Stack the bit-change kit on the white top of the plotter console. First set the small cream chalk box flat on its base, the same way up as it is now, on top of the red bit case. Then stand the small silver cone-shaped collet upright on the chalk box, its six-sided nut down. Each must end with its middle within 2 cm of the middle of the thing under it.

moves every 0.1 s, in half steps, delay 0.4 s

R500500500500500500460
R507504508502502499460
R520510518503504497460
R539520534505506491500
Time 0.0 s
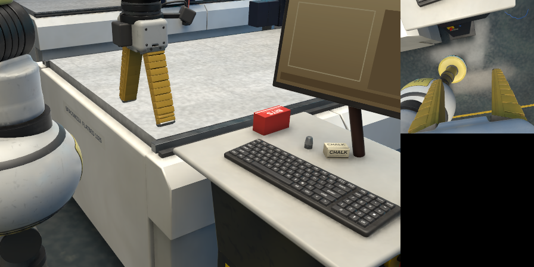C525 R478574430500600500557500418111e394454466

R559528552508508488500
R574534565509512486462
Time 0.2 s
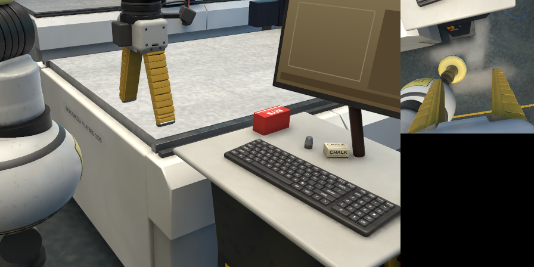C525 R478574430500600500556500417111e394454466

R579538569510512483500
R580538571512512482500
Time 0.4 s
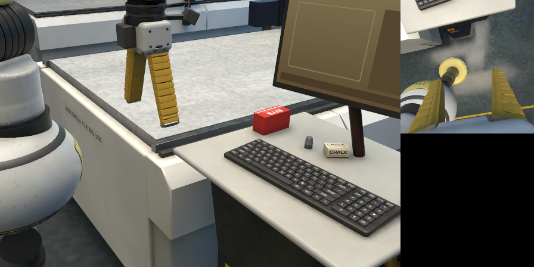C525 R481575432501600501555500416109e395454465

R578538570512514482500
R580538571510514481500
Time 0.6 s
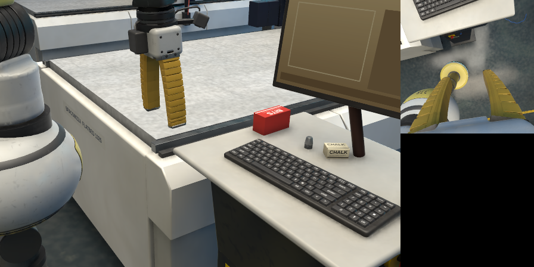C525 R487579438506600503552500415065e399454463

R582540571510514481500
R580538571510512481500
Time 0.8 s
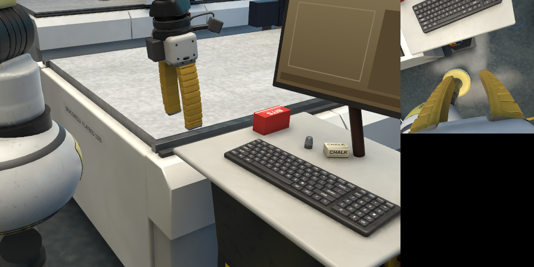C525 R496583445512599506548499412064e406454461

R583538572510512481500
R580538571510512481500
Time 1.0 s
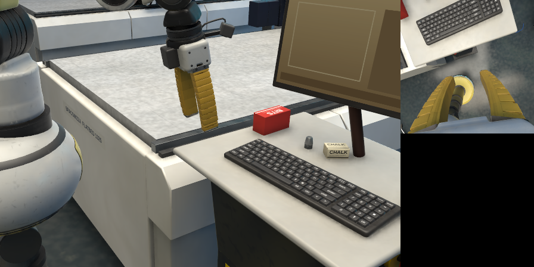C525 R506588454520598509543499410064e418455460

R580538571510514481500
R580538571508514482500
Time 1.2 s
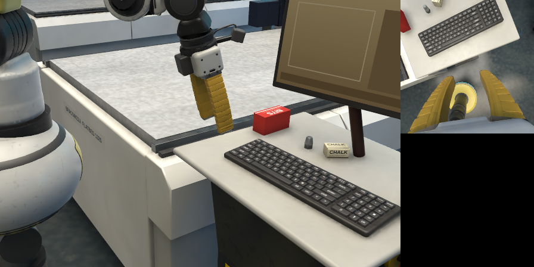C525 R512591459525596510539499408064e421456460

R580538571508512482500
R580538571507512480500
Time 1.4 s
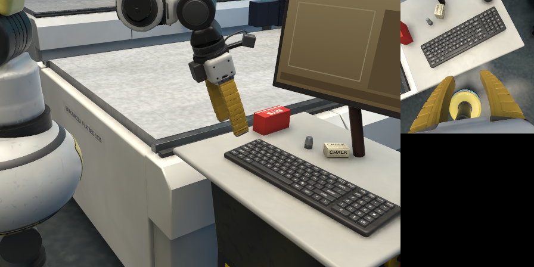C525 R521595466531594511535499406064e430459461

R582538571507512480500
R582538571505512481500
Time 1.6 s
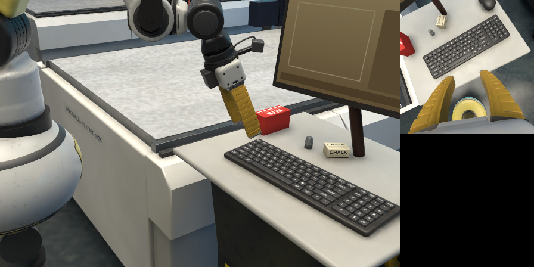C525 R529599474538592512530500405064e438462463

R582538571505514481500
R579538569505514481500
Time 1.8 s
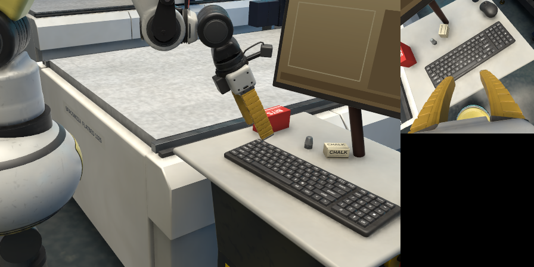C525 R538603481544589512526500404064e446466466

R580538571503512480500
R579538569503512480500
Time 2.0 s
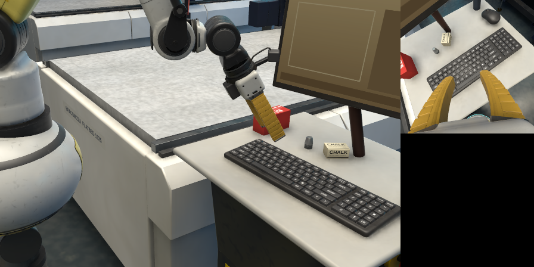C525 R546607488551586511522500402064e453471470

R579538569503512480500
R579536568503514480500
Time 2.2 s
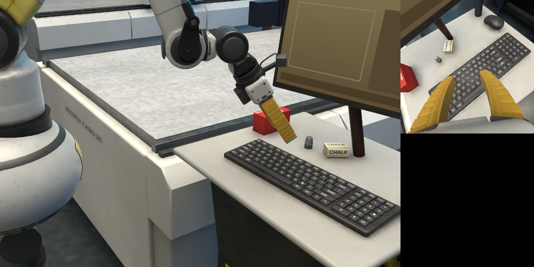C525 R555611495557582510517500401064e460476475

R576534566501512482500
R564530556502510484500
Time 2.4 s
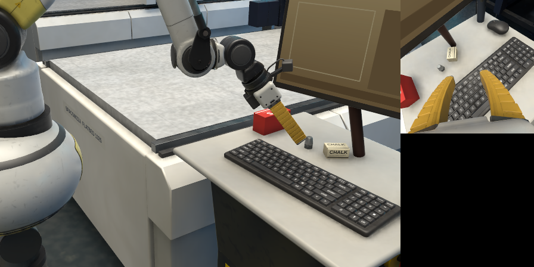C525 R563615502562578508513500401064e466483480

R546522540502508488500
R526512522501504491500
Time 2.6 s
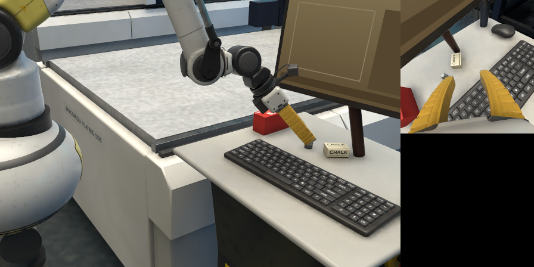C525 R573620510569572504507500400064e473494488

hold
hold
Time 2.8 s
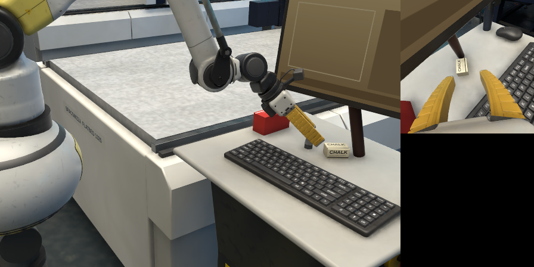C525 R579623516572569502504500400064e475498491

R501498497500500500500
hold
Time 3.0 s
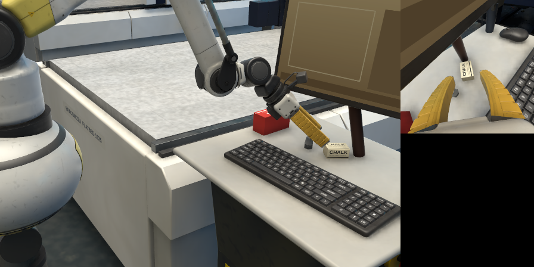C525 R583625519575566501501500400064e477503494

R506504500
R512510497
